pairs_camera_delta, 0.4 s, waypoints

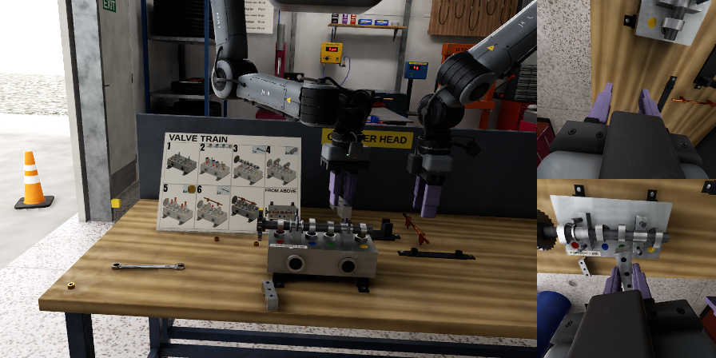R 163 45 911, -4 96 28, 98 -1 20, 22. L 338 62 881, -5 96 29, 5 -29 96, 46. Base. Camera 495, 4 -96 -28

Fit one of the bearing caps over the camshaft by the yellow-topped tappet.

R: position x=+26 y=+2 z=+40 rotation rx=-0.6 ry=+12.3 rz=+3.4 grip=-21 | L: position x=+0 y=+0 z=-1 | base forward=+0 left=+0 turn_left=+0.0
